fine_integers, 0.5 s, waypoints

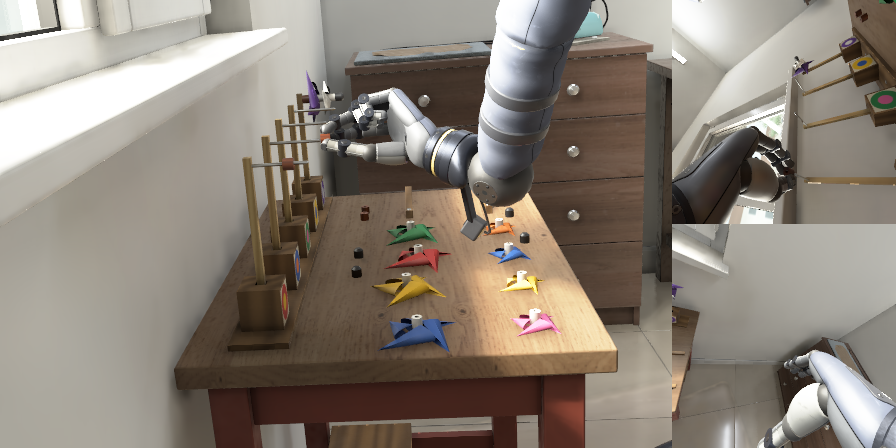R 545 -226 419, 0 0 -100, 100 0 0, 96, tips 15 -12 123, 21 106 124, 4 106 125, -13 107 122, -28 104 102. L 465 479 199, 80 60 1, -53 72 -45, 5, tips 15 -36 125, 24 -57 125, 6 -56 126, -10 -42 60, -22 -40 55. Base. Camera -214 1243 393, 64 -71 -29, -76 -65 -8
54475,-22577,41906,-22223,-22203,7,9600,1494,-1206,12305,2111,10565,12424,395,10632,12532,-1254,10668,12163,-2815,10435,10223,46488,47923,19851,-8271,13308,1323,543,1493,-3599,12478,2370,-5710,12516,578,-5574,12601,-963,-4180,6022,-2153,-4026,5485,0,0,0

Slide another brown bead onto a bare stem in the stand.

54484,-22584,41897,-22223,-22202,7,9600,1492,-1200,12307,2112,10562,12425,393,10631,12533,-1256,10666,12164,-2816,10434,10224,48679,49517,19756,-8280,13317,1330,0,1485,-4166,12314,2270,-5420,12455,572,-5229,12461,-969,-4183,6018,-2123,-4026,5501,4,0,-3
